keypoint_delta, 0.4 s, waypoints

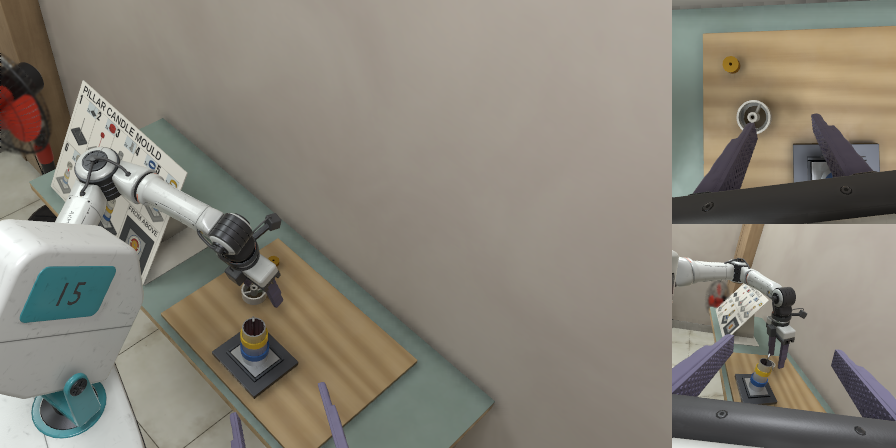R -23 962 503, -25 10 96, 93 -24 27, 128. L -81 1195 897, 19 95 24, 77 0 -63, 72. Camera 1291, 5 74 68, 100 -6 0

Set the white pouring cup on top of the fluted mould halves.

R500500500 L481524546500500518484501496
